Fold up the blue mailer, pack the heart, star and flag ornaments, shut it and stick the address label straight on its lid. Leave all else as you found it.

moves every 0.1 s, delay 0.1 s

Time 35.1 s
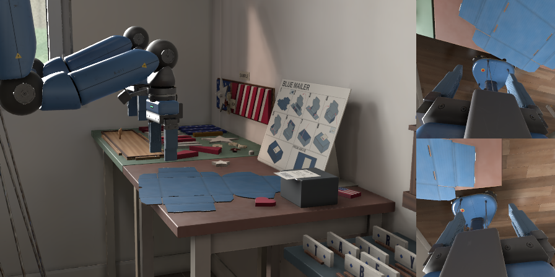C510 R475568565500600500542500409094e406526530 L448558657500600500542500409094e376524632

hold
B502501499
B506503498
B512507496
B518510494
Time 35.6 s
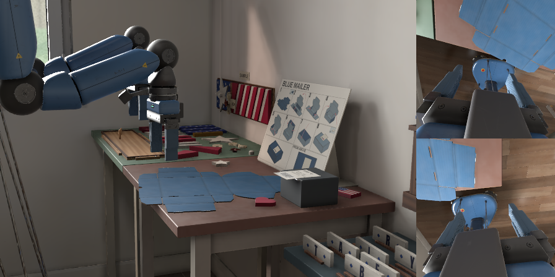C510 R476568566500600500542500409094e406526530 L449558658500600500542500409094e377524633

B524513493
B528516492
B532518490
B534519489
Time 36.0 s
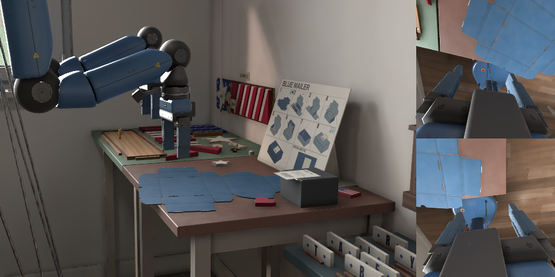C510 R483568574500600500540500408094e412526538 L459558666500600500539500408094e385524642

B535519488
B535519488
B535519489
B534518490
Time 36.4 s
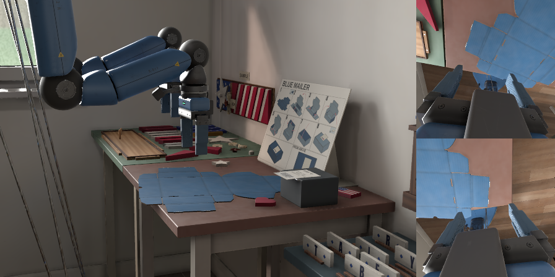C510 R494568584500600500536500407094e421526551 L473558677500600500536500407094e398524655

B532517490
B528515491
B523513492
B518510494
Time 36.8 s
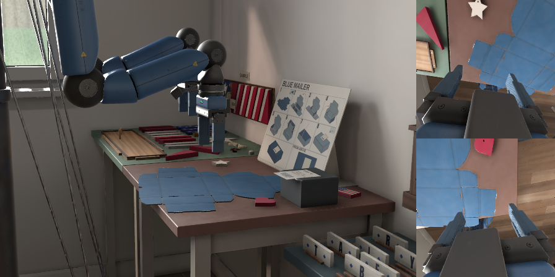C510 R504568592500600500534500406094e431526562 L486558686500600500533500406094e410524666

B512507496
B506504498
hold
hold
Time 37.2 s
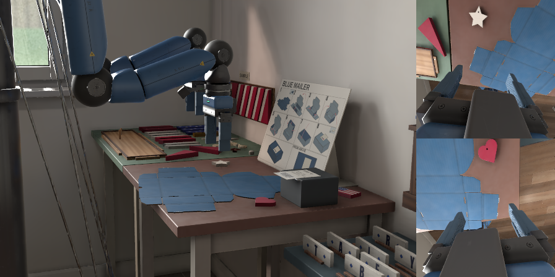C510 R507568595500600500533500405094e434526566 L490558689500600500532500405094e416524671

L499499499
hold
hold
hold
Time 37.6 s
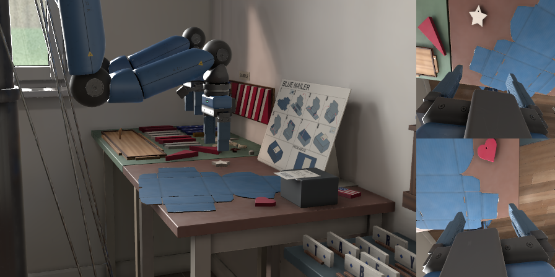C510 R507568594500600500533500405094e434526566 L490558689500600500532500405094e416524671

R501504501500501500460 L502506500500501500460
R502509500500502500460 L503513499500502500460
R504518501500504500460 L506523498500503500460
R506526501500505500460 L509533497500505500460
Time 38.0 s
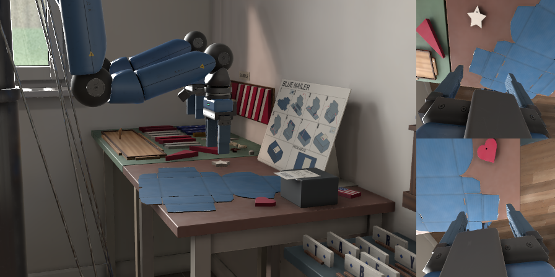C510 R508571595500600500530500405077e434526566 L491562689500600500530500405083e416524671

R507532502500506500460 L511541497500506500460
R508534503500507500460 L512544497500506500460
R508534503500507499460 L512545497500507499460
R507534502500506499460 L512545497500507499467
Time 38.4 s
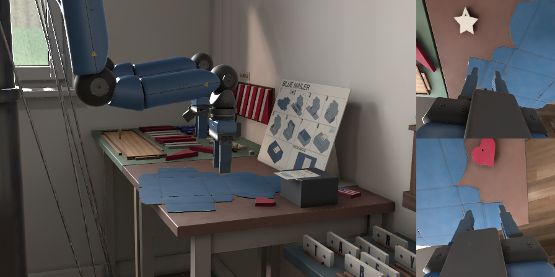C510 R511585596499600500521500402052e436526567 L496581687499600500522500402026e417523671

R505533501500505500460 L510542497500505499500
R503529501500503500470 L506537498500503500500
R502521501 L503528499500502500500
R500513500 L501518499
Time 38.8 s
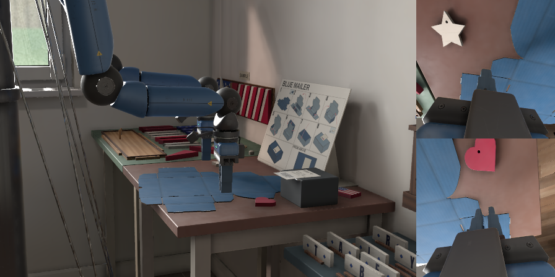C510 R513599597499600499515500401014e440526568 L500598686499600500515500401000e423522672

R499512500 L500514500
R499513500 L499513500
R500512500 L499512500
R500510500 L500510500
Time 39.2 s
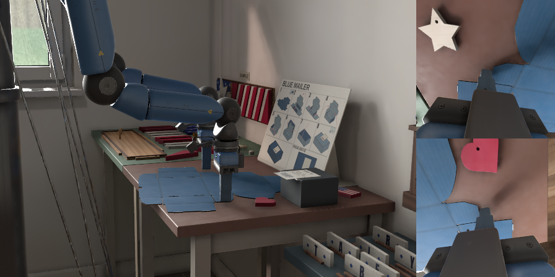C510 R513605597500600500515500401000e441526569 L500605686500600500515500401000e425521672

R500506500
L500502500
hold
hold
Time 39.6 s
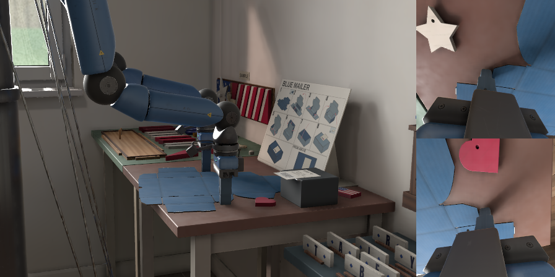C510 R513607597500600500515500401000e442526569 L500606686500600500515500401000e426520672

R500502500 L500504500
R501503500 L501505500
R501504500
hold
hold
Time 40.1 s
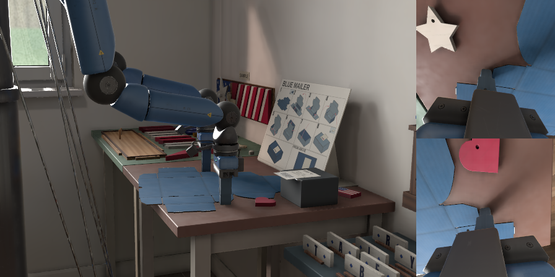C510 R513607597500600500515500401000e442525569 L500606686500600500515500401000e427520672

R501503503 L501504497
R501502506 L502503494
R500502509 L503503492
R500501508 L502502493
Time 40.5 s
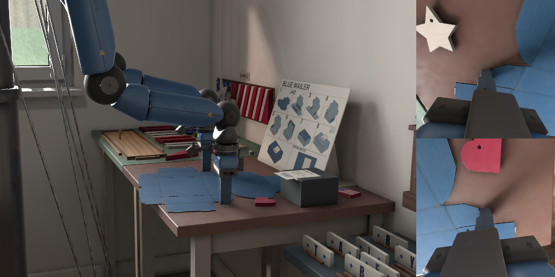C510 R513607598500600499515499401000e442525569 L500606685500600501515501401000e426520672

R500498505 L502499495
R500494505501500500500 L502495495
R500490505 L501491495
R500487506502500500500 L500488494
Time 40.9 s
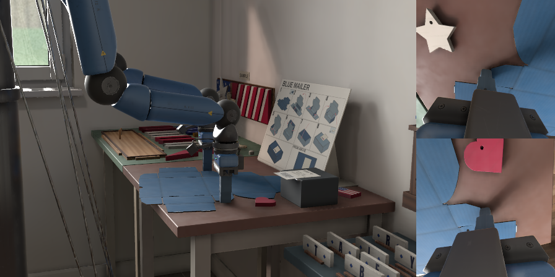C510 R513605598500600498514498401000e442526569 L501605685500600501515501401000e426521672

R499485507 L500485492
R499485508 L500486492
R500491503 L499492497
R501499496 L499500504
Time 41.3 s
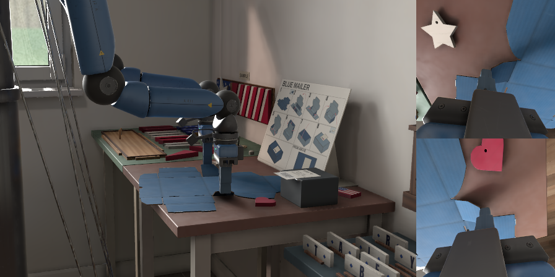C510 R513599600500600499514499401000e441526569 L500599683500600501515501401000e424521671

R501508490 L499508510
R501514489 L499514511
R500515495503500500500 L499515505497500499500
R500513500505500500500 L500513499495500499500
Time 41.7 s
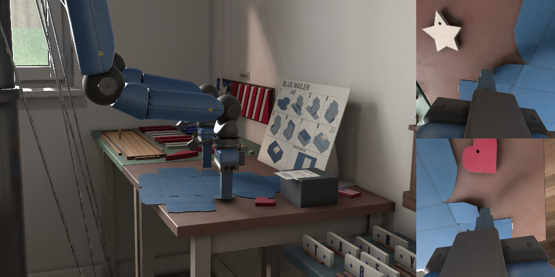C510 R513603596500600500515500401000e441526569 L500604687500600499515499401000e425521672

R499507501504500500500 L500507498496500499500
R500502501 L500502499
hold
hold
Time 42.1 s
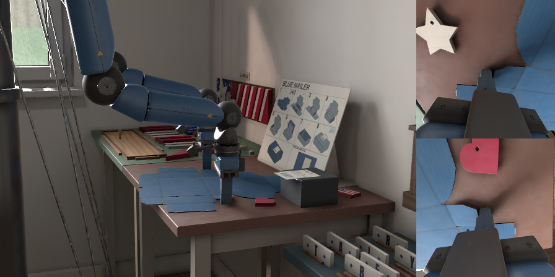C510 R513606597500600505515505401000e441526568 L500606686501600495515495401000e426520673

hold
hold
hold
L499500500
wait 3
R499500503502500501500 L500500495498500500500
R499499507505500502500 L500499491495500500500
R499496507509500502500 L501496491491500499500
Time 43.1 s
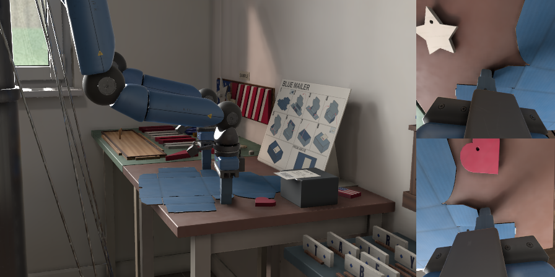C510 R513606597499600506515506401000e441526568 L500606686501600494515494401000e426521673

R499494506514500502500 L501493493486500498500
R499491507516500502500 L501491492484500498500
R498490509516500502500 L501490491483500498500
R498489511517500502500 L502490488483500497500
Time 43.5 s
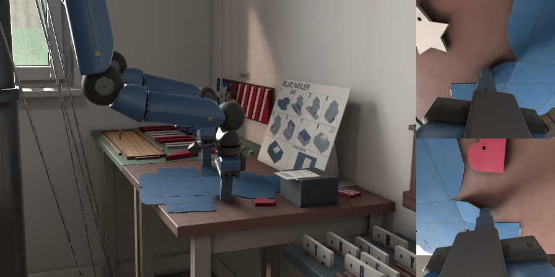C510 R513604599496597524514524404000e440526567 L500604683503597476514476404000e426520676

R498490514517500503500 L502490486484500497500
R498492517515500502500 L502492483485500498500
R499492517512500501500 L503493484488500499500
R497494518507500501500 L503494482493500500500
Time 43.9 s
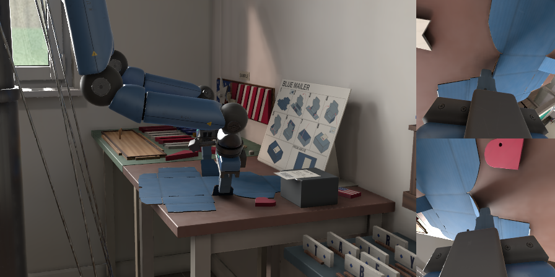C510 R512599605493589545513546412000e440526566 L501599678507589455513454412000e427520678

R496496520 L503496479
R496499523496500499500 L503499477504500500500
R496503524491500499500 L503502476509500501500
R497508522487500499500 L502507478513500502500
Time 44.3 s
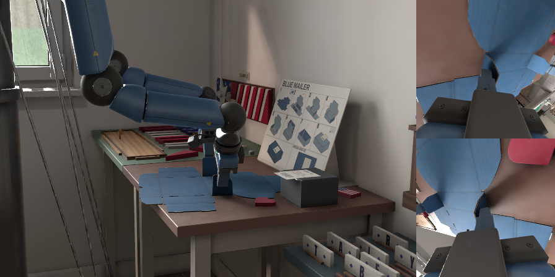C510 R511597613493587548513549414000e440526567 L502598669507587452513451414000e426520676

R498512519485500498500 L503511481515500502500
R498513514484500498500 L502514486515500502500
R499513509485500498500 L501514491515500502500
R499510505488500498500 L501511494513500501500
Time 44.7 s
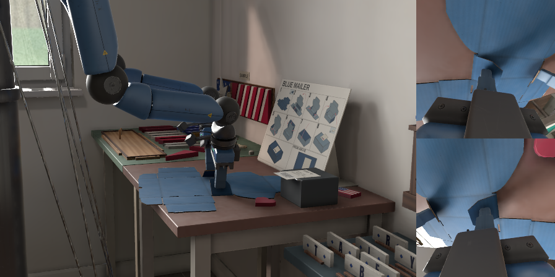C510 R509602622495596528514528405000e443525571 L503602661504596472514471405000e426521670

R499506503491500498500 L501507497510500501500
R499503501495500499500 L500503499
hold
R500502501 L500503499
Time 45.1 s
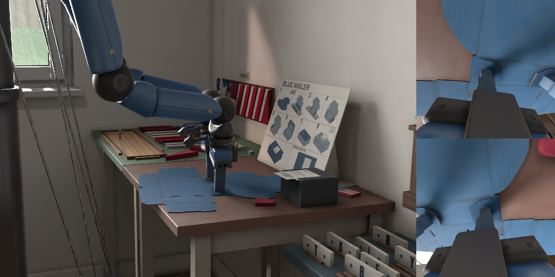C510 R509605623498599514514514402000e446524574 L504605660502599487514486402000e427520667

hold
R499499500 L499500500
R495485496502500501500 L494485502498500500500
R489470492503500501500 L486470504497500500500
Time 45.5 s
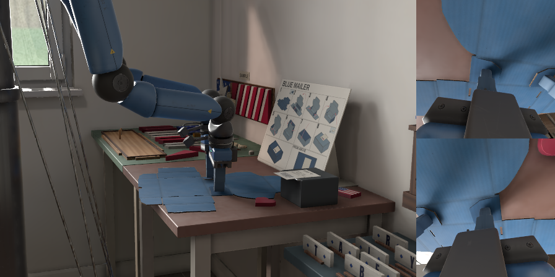C510 R509604623498599514514514402000e445525574 L503604660502599486514486402000e427520667

R472472486500500500500 L469472504500500500500
R456483481497500499500 L453482505503500500500
R450492475496500499500 L446492511504500501500
R453498469495500500500 L446498518504500501500
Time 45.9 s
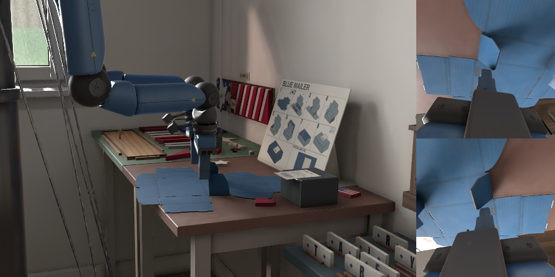C510 R496594616498599513514513402000e433527567 L489594662502599488515487402000e411525667

R457501464495499500500 L449502523505500501500
R459502463495500500500 L451503525505500502500
R459502462495500500500 L451503525505500502500
R461504463495500500500 L452504523505500501500
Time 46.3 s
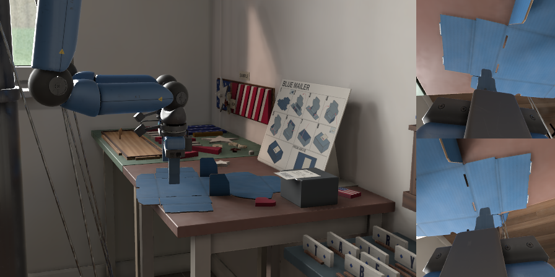C510 R477594600499600505514505401000e414525554 L466594672500600494515494401000e389526666

R470515471496500499500 L462514518504500500500
R481525482497500499500 L476524512503500500500
R491524491 L489525506
R499518498 L498519502
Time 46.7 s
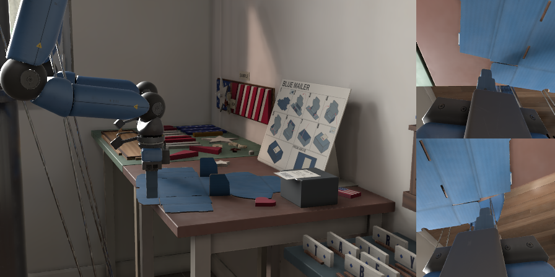C510 R465602589500600500514500401000e403521546 L452602679500600500515500401000e376525662

R501512501 L501512501
R500508500 L500508500
R499504500
L499501499
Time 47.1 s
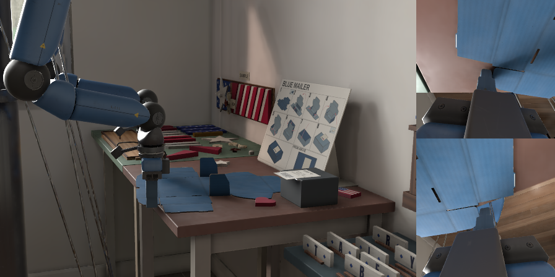C510 R465607589500600500514500401000e403521546 L452606679500600500515500401000e377525662

hold
hold
R500500503 L499501496
R499500505 L499501493
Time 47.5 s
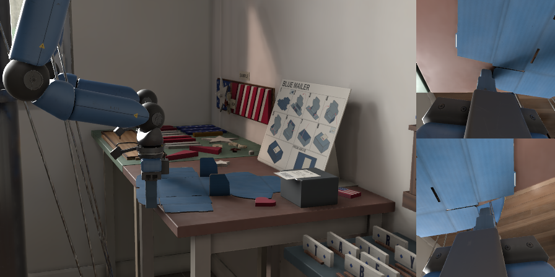C510 R465607589500600500514500401000e403521546 L452606679500600500515500401000e377525662

R499500505 L500501492
R499499504 L500501493
R500496504 L500498494
R501492505 L500494494
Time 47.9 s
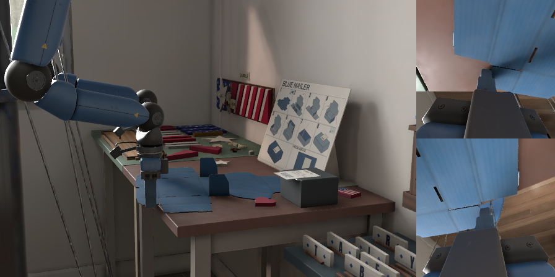C510 R464607590500600498514498401000e405521546 L452606677500600501515501401000e376525663

R501489506 L501490495
R500487506 L501488494
R500486507 L501486493
R500486507 L501486494
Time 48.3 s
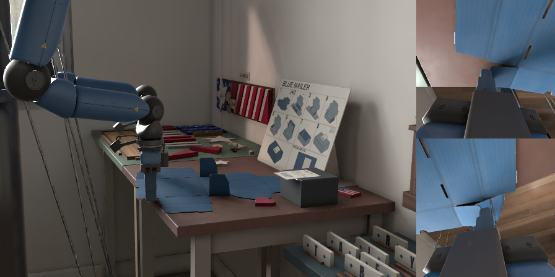C510 R464602591500600498514498401000e404521545 L452602676500600501515501401000e375525663

R501491502 L500491499
R501499495 L499499505499500500500
R501508490 L499508510
R501514490501500500500 L499514510499500500500
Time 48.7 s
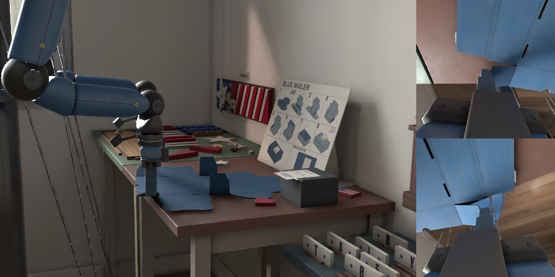C510 R465600591500600500514500401000e403521544 L452600677500600500515500401000e375524663

R500516495503500501500 L499515505497500500500
R500514500505500501500 L500513500495500499500
R500507501 L501507499
hold
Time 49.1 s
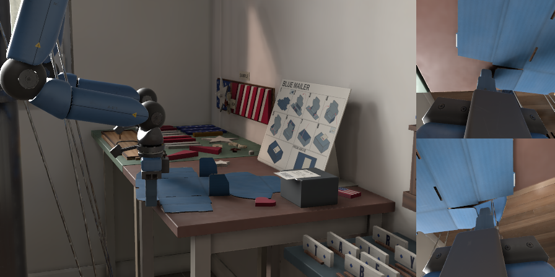C510 R465606589499600505514505401000e401521547 L451606679500600495515495401000e377525662

R500500500
hold
R500500500501500500500 L500500499499500500500
R499500503503500500500 L500500495497500500500
R498500507505500500500 L500499492495500499500
